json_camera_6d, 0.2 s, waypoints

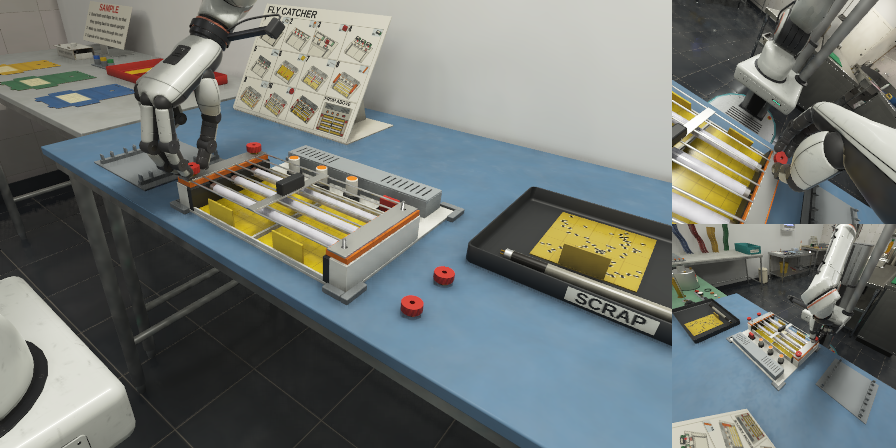R -238 -102 756, -1 87 50, -65 37 -67, 17, tips 21 47 176, 34 86 178, 9 87 178, -15 61 79, -31 60 72. Base. Camera 380, 1 -86 -50
{"arm": {"position": [-0.238, -0.102, 0.756], "rotation": [0.763, 0.326, -0.558, -0.646, 0.374, -0.666], "gripper": 0.017, "thumb": [0.021, 0.047, 0.176], "index": [0.034, 0.086, 0.178], "middle": [0.009, 0.087, 0.178], "ring": [-0.015, 0.061, 0.079], "little": [-0.031, 0.060, 0.072]}, "base": [0.000, 0.000, 0.000]}

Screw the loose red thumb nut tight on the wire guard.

{"arm": {"position": [-0.238, -0.102, 0.756], "rotation": [0.764, 0.327, -0.556, -0.645, 0.374, -0.666], "gripper": 0.002, "thumb": [0.024, 0.057, 0.174], "index": [0.033, 0.082, 0.177], "middle": [0.009, 0.083, 0.177], "ring": [-0.015, 0.061, 0.079], "little": [-0.030, 0.059, 0.072]}, "base": [0.000, 0.000, 0.000]}
